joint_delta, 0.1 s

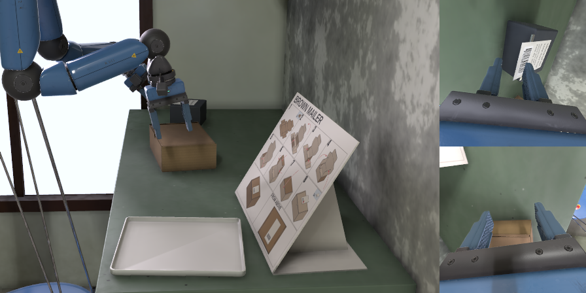R joints -1 -7 118 0 -99 -89, 428 -209 156, 21 0 -98, -98 0 -21, 70. L joints 49 7 78 46 -73 -171, 490 451 88, 67 -28 -69, 63 -27 72, 36. Torso joints 777. Base. Camera 160 -1714 593, 24 92 -30, 97 -25 2

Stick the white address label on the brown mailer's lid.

L496502494505505500500 B500500500
